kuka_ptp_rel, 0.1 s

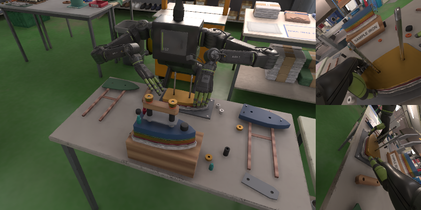R joints 62 42 -57 128 66 -73 1, 401 -56 27, 23 -2 -97, 30 95 5, 23, tips 55 104 75, 27 143 97, 6 142 115, -18 147 95, -40 126 81. L joints 83 68 -77 134 59 -79 73, 421 222 44, 1 -9 -100, -100 -6 -1, 65, tips 15 -6 124, 21 -89 126, 4 -84 125, -13 -82 122, -28 -83 109. Torso joints 235. Base. Camera 1231 305 667, -72 -26 -64, -34 94 0

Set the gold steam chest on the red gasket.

R: PTP_REL {A1 0.01, A2 0.01, A3 0.01, A4 0.08, A5 0.00, A6 -0.04, A7 0.07}
R: GRIP(23.8)
R: SET_ring({ring_x 0.1, ring_y -2.3, ring_z 2.3})
L: GRIP(50.8)
L: SET_thumb({thumb_x -1.3, thumb_y 3.6, thumb_z 0.6})
L: SET_index({index_x 0.9, index_y -3.3, index_z 0.0})
